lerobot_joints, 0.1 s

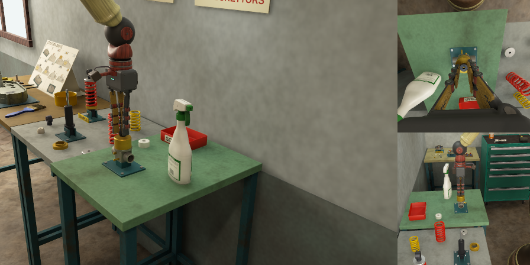R joints 1 33 26 83 0 38 -4, 658 -9 131, 0 0 -100, -6 100 0, 19. Torso joints 264. Camera 140 -963 539, 61 71 -36, 77 -64 5
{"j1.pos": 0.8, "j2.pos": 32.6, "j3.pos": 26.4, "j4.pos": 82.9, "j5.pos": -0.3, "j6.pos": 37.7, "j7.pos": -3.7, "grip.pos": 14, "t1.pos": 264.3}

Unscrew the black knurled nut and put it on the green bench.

{"j1.pos": 0.7, "j2.pos": 32.5, "j3.pos": 26.5, "j4.pos": 82.9, "j5.pos": -0.3, "j6.pos": 37.7, "j7.pos": -26.1, "grip.pos": 7, "t1.pos": 264.3}
